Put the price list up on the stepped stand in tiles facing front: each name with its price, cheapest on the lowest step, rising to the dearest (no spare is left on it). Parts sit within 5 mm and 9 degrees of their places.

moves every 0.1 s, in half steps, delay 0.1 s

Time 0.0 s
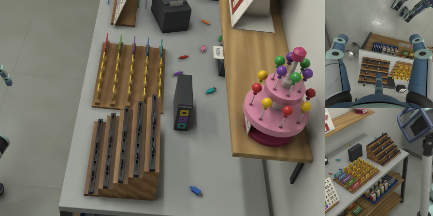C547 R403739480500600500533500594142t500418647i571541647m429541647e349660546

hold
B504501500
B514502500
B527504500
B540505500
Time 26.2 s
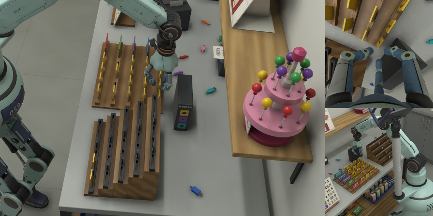C547 R534799552499600500600501496030t500477646i519511646m480512647e460693548

R500522500
R500512500
R500506500
hold
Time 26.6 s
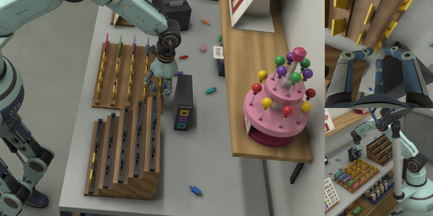C547 R534804552500600500600500496030t500477646i519511646m480512647e461695548

hold
hold
R500510500t500504500i496498500m505497499
R501522502
R501528502i496498500m505497500
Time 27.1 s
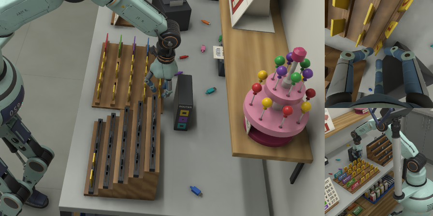C547 R534805552500600500600500496026t500478646i518510647m482510647e462696548

R501528502t500504500i496498500m504498500
R500522500t500504500i496498500m503498500
R500514500i496498500m504497500
Rt500504500i496497500m504498500
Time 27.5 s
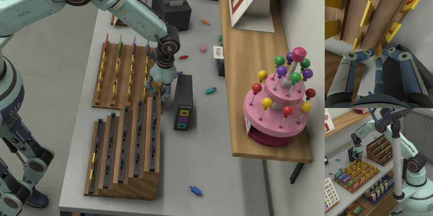C547 R534811552500600500600500496016t500483646i514508647m487508646e463698548

Rt500504500i496497500m504498500
Rt500504500i496497500m504498500
Rt500504500i495498500m504497500
Rt500499500i495497500m504497500
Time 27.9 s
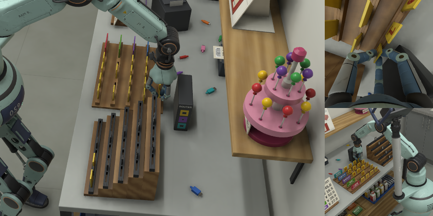C547 R534811552500600500600500496007t500487646i510505647m491506647e463698548

Ri500500499m505497500
Rt500506497i493495495m507495495
R500498500t500518491i480489485m519489485
R500494500t500527484i470483474m529483473
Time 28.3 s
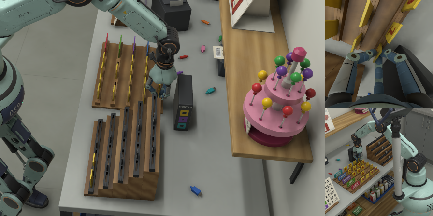C547 R534811552500600500600500496002t500487646i507504646m494504647e463698548

R500478500t500527482i469482471m530482470
R498456499m530482471
R491430490i470482472
R479414479t500525483
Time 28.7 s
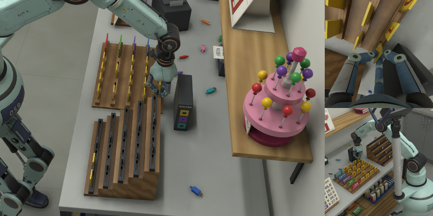C547 R534804552500600500600500496000t500490645i505504645m495504645e460693548

R458414464
R439430453
R421450450
R410468449
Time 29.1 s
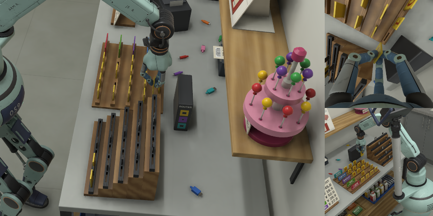C547 R523787544501600500600499496000t500490645i505504645m495504645e446679544

R405480446
R409488443
R415496431
R427500419
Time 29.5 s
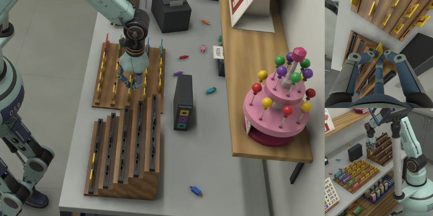C547 R503783532501600501600499496000t500490645i505504645m495504645e432670540

R442502406
R456504398
R467508393499500502500
R471516394
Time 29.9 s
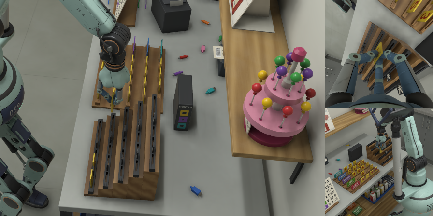C547 R491784511500600501600500496000t500490645i505504645m495504645e427668533

R471530400
R468548411
R470566434
R478576461
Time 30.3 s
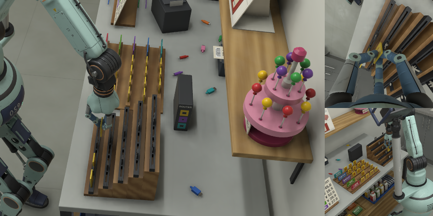C547 R484792491500600501600500496000t500490645i505504645m495504645e431673524

R491562484
R497540497
R498522501
R500512500
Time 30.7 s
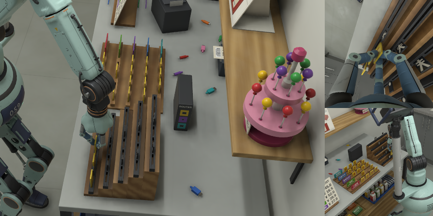C547 R482804487499600501600501496000t500490645i505504645m495504645e435677520

hold
R500502500
hold
hold
hold
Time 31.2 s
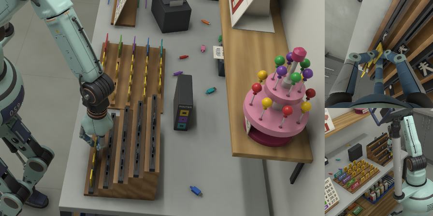C547 R482805487500600500600501496000t500490645i505504645m495504645e436677520

R500504500500498500500
R500510500500496500500
R501514502500496500500
R501514502
R500516500
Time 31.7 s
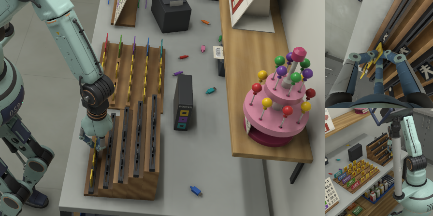C547 R482807488499600500600501498000t500490645i505504645m495504645e437678519

R500518500
R500516500
R500510500
R500506500
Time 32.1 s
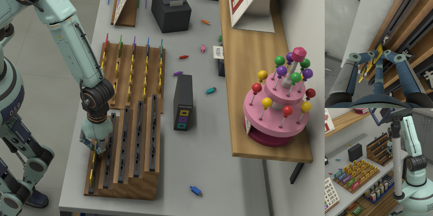C547 R482810488499600500600501498000t500490645i505504645m495504645e439680518

hold
hold
R500498500t500519488i476486480m524486480
Rt500507497i491495495m509495495
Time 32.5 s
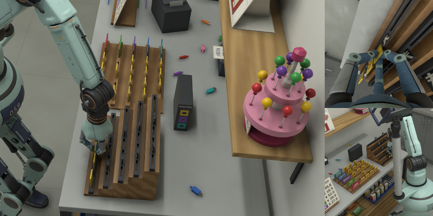C547 R482811488500600500600500498000t500490645i505504645m495504645e439680518

Rt500499500i501500500m499500500
Rt500497500i503501500m497501500
R500498500t500495499i504502499m496502499
R500494500t500487500i511506500m488506500
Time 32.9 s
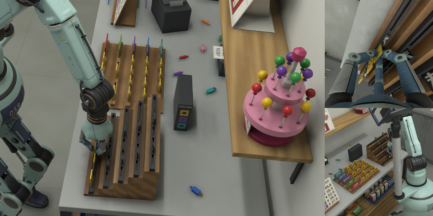C547 R482811488500600500600501498005t500487646i507505646m493505646e439680518

R500478500t500486500i511506501m488506501
R501460502t500493501i510505501m490505501
R507438517t500500501
R514426535
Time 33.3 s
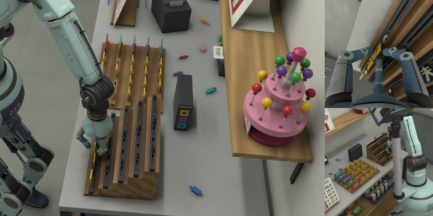C547 R482804488500600500600500498029t500475646i518511646m482511646e434676521

R521440565
R523466587
R525486601502500499500
R521498602
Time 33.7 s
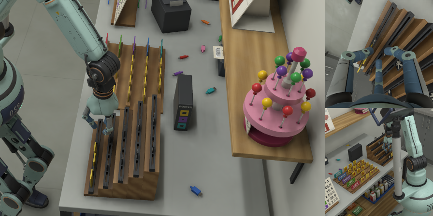C547 R487793503500600500600500498030t500477647i520512646m481511646e431670531

R518504605
R514506606
R513506604502502499500
R515506604
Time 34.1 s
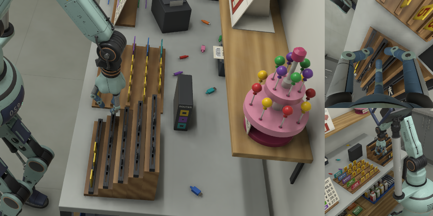C547 R491794526500600500600500498030t500477647i520512646m480511646e431670539

R517506603
R521506602
R527506602
R535506600
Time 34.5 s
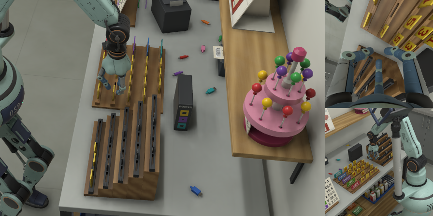C547 R495795548500600500600500497030t500477647i520512646m480511646e435671547

R542506596
R546506595
R551506591
R557506590
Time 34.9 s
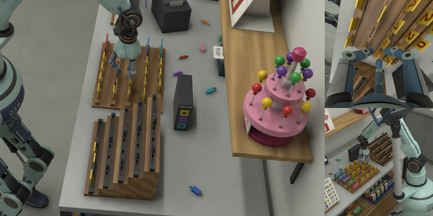C547 R504797569500600500600500497030t500477647i520512646m480511646e443677555

R562506586502502499500
R564506584
R564504584
R564504584
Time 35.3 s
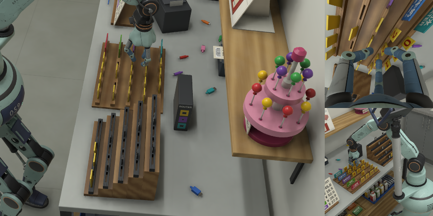C547 R518798588499600500600501496030t500477647i520512646m480511646e453687565

R561506582
R558508585
R553510589
R545514583
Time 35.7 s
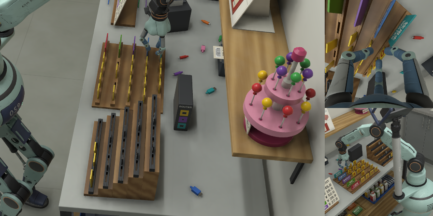C547 R531799606499600500600501496030t500477647i520512646m480511646e461701575

R529518558
R515522529
R507516508
R503510503
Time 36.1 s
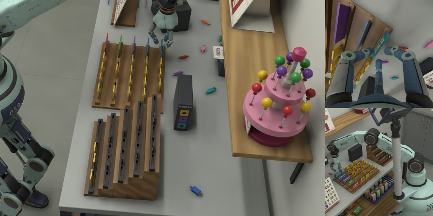C547 R536803617500600500600500496030t500477647i520512646m480511646e464710581

R501504502500500500500
hold
hold
hold
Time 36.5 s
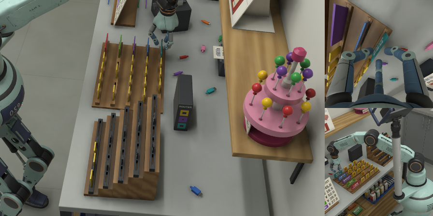C547 R537804617500600500600500496030t500477647i520512646m480511646e464710581

R502510499t500506500i497498501m504497500
R502520501
R501526502t500506500i496498500
R500526500t500506500i495497500m504498500
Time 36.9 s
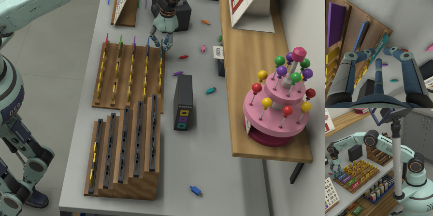C547 R537808618500600500600500496021t500483647i517510647m484509647e465712581

R500522500499502498500t500506500i495497500m504498500
R500514500t500506500i495497500m504498500
Rt500506500i495497500m505498500
R500502500t500506500i495497500m505497500
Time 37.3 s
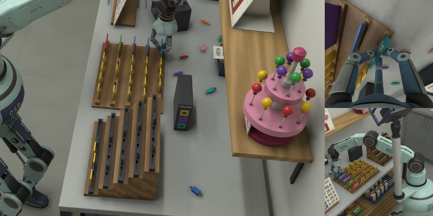C547 R537811618500600500600500495010t500489647i512507647m488507647e466714582

Rt500500499i499499500m505497500
Rm505496499
Rm506496499
R500498500t500502499i498498499m504497499
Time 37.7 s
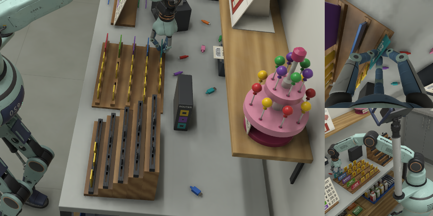C547 R537811618500600500600500495007t500488647i511507647m492506647e466714582

R500492500t500513494i485491491m513491491
R500476500t500523487i474485480m524485479
R499458498t500529480i468481471m531480469
R491434484i471482474m529481471
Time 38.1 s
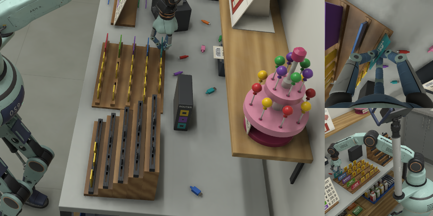C547 R537806617500600500600500495000t500491646i506505645m496505645e465711581

R482420466t500527481i471482473m528481472
R470424440t500526482m529481472
R460444420499498502500
R453468409
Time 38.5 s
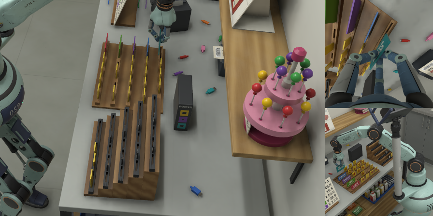C547 R531791605501600500600499496000t500491646i506505645m496505645e457695573

R451484404
R451494402
R450498400
R448500400
